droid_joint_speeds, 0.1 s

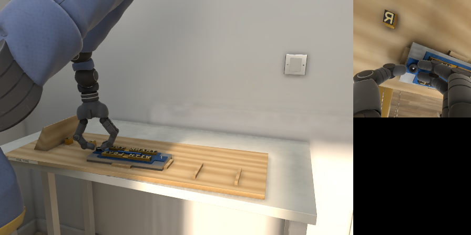R joints 127 7 -131 122 -49 16 -102, 599 -1 47, 2 -11 -99, 45 -89 11, 23, tips 0 -23 159, 15 21 160, -15 22 160. Torso joints 629. Base. Camera -232 -723 447, 87 42 -26, 44 -90 1

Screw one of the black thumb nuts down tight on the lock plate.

[0.14, -0.07, -0.15, 0.04, 0.24, 0.03, -1.75, 0.85, 0.000, 0.000, 0.000, 0.000, 0.000, 0.000, 0.000, 0.000, 0.000, -0.008, 0.000, 0.000, 0.00]
